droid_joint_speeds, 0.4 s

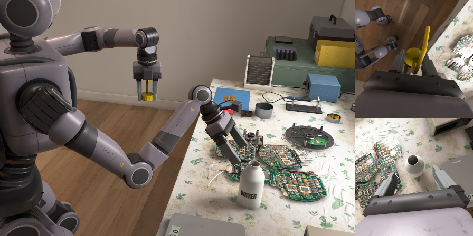R joints 39 11 -1 94 -21 -106 -141, 550 -409 183, 37 -52 -77, -81 -59 1, 94. L joints 96 -3 -80 73 -86 102 141, 429 -51 256, -1 1 -100, 90 -43 -1, 43. Torso joints 352. Camera -96 -1042 743, 49 74 -46, 84 -54 3

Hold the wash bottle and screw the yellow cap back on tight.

[-0.43, 0.02, -0.37, 0.28, -0.50, 0.36, 0.45, 0.00, 0.00, 0.00, 0.00, 0.00, 0.00, 0.00, 0.00, 0.65, 0.000]
